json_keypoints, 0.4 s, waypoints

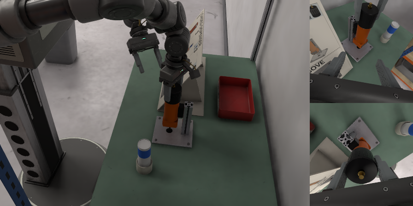R 546 -53 989, 0 0 -100, -41 -91 0, 59. L 444 71 988, 48 -61 -63, -78 -62 0, 70. Base. Camera 628 -846 1704, -13 71 -70, 98 20 2
{"right": {"points": [546.7, -52.8, 1108.6, 562.6, -16.6, 988.6, 530.0, -88.7, 988.7]}, "left": {"points": [386.4, 144.0, 1063.4, 408.9, 42.7, 988.2, 479.4, 98.7, 987.9]}, "base": [0.0, 0.0, 0.000]}

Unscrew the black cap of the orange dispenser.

{"right": {"points": [546.2, -53.3, 1108.4, 565.1, -10.3, 988.4, 526.3, -96.0, 988.5]}, "left": {"points": [386.3, 143.8, 1063.5, 408.8, 42.5, 988.3, 479.4, 98.4, 988.0]}, "base": [0.2, 0.0, 0.000]}
